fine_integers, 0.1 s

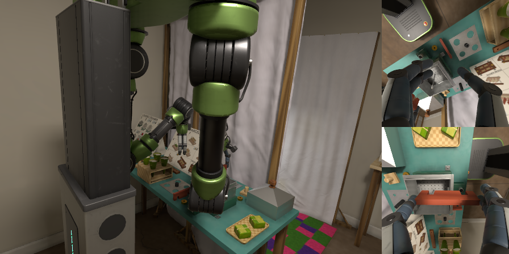R 441 51 1032, 0 1 -100, -100 -8 0, 117, tips 0 -63 146, 12 74 147, -12 69 146. L 381 251 1072, 5 1 -100, 57 82 3, 46, tips 0 32 145, 12 -31 146, -12 -31 146. Base. Camera -287 -562 1436, 65 73 -23, 76 -65 6
44107,5124,103196,-23053,21244,9,11741,0,-6312,14600,1151,7379,14660,-1151,6897,14608,38061,25092,107220,9253,29507,321,4634,0,3202,14520,1152,-3143,14625,-1152,-3142,14625,0,0,0

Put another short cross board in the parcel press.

44103,5160,103198,-23061,21251,-7,10243,0,-5278,14803,1151,7340,14669,-1152,5371,14952,38059,25128,107207,9249,29497,304,4699,0,3264,14502,1152,-3179,14631,-1151,-3179,14631,-3,3048,14
